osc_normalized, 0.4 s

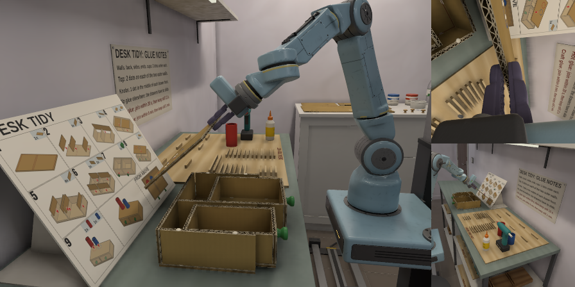R 516 269 1058, 75 2 -66, 66 2 75, 6. Base. Camera 381 976 1205, 18 -95 -26, -98 -18 -3

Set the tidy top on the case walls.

[-0.335, 0.424, -0.133, 0.005, -0.295, -0.001, 1.00, 0.000, 0.000, 0.000]
